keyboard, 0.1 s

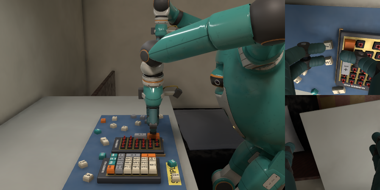R 85 128 1202, 0 100 0, -12 0 -99, 126, tips 0 -75 146, 12 74 147, -12 74 147. L 30 296 741, 1 98 18, -3 18 -98, 21, tips 0 20 130, 12 -18 131, -12 -19 131. Camera 349, 0 25 97, 100 1 0

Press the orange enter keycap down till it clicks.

L> r1 w5 i4
